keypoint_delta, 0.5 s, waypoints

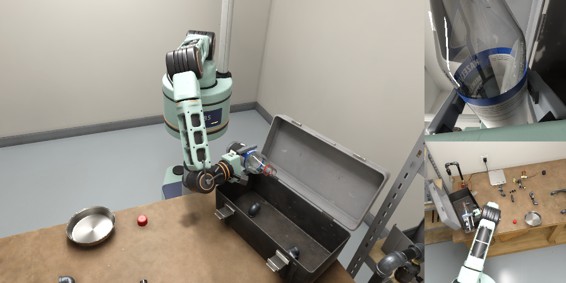R 183 649 827, 80 1 60, 14 97 -22, 70. Camera 843, 3 58 81, 100 -5 0

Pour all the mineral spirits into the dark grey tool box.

R498507504508498486488495518
